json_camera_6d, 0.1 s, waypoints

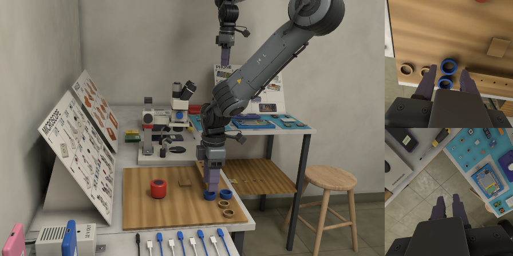R 144 -290 1507, -5 95 31, 34 -28 90, 17. L 53 161 998, -5 95 30, -19 -31 93, 48. Base. Camera 515, 5 -95 -31
{"right": {"position": [0.144, -0.290, 1.507], "rotation": [-0.940, -0.150, 0.307, 0.338, -0.276, 0.900], "gripper": 0.017}, "left": {"position": [0.053, 0.161, 0.998], "rotation": [-0.980, 0.010, -0.196, -0.190, -0.309, 0.932], "gripper": 0.048}, "base": [0.000, 0.000, 0.000]}

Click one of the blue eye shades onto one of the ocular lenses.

{"right": {"position": [0.145, -0.289, 1.507], "rotation": [-0.940, -0.150, 0.307, 0.338, -0.277, 0.900], "gripper": 0.017}, "left": {"position": [0.051, 0.196, 1.010], "rotation": [-0.981, 0.010, -0.195, -0.188, -0.308, 0.932], "gripper": 0.048}, "base": [0.000, 0.000, 0.001]}
